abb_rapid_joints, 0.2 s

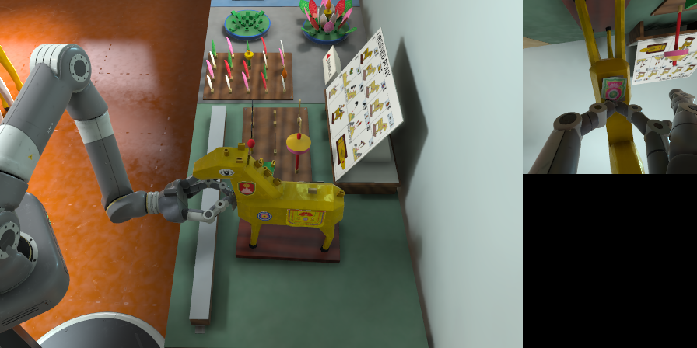R joints -47 71 -14 126 -144 102 88, 575 30 201, 88 -47 2, 46 87 19, 0, tips 0 -3 172, 30 105 171, 0 19 178, -30 105 171. Torso joints 824. Base. Camera 279 -698 1266, 31 55 -78, 87 -50 -1
MoveAbsJ [-47.3,70.6,-13.6,126.0,-143.8,102.1,88.4], vmax, fine, tool0;
g_MoveTo 0.0;
Set_thumb [0.0,-3.3,172.2];
Set_index [30.3,105.1,171.4];
Set_middle [0.0,18.7,177.9];
Set_ring [-30.3,105.1,171.4];
Set_torso [824.4];
Set_base [0.0,0.0,0.0];

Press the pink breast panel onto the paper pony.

MoveAbsJ [-47.1,70.4,-13.9,126.0,-144.0,101.9,88.5], vmax, fine, tool0;
Set_thumb [0.0,5.6,168.2];
Set_index [30.3,102.2,172.9];
Set_middle [0.0,-7.3,165.9];
Set_ring [-30.3,102.2,172.9];
Set_base [0.1,0.0,0.0];
